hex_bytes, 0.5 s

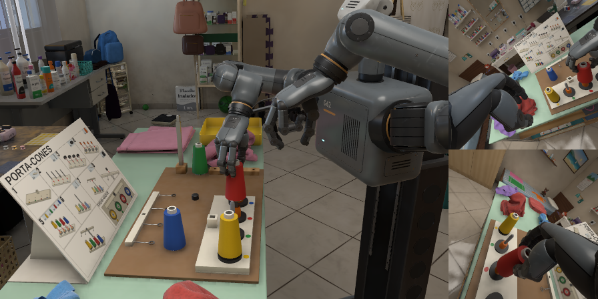R 15 443 973, -1 100 -1, -50 -2 -86, 35, tips 17 20 124, 26 72 125, 6 71 125, -13 42 56. L 124 282 750, 0 100 0, 100 0 8, 34, tips 17 -21 124, 26 -72 124, 6 -73 125, -13 -40 66. Camera 623, -1 37 93, 100 3 0

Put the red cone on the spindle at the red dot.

8037EDA68800800800CA0800800800800800800800800800800800800800800800800800800A48800800800800800800800800800800800800
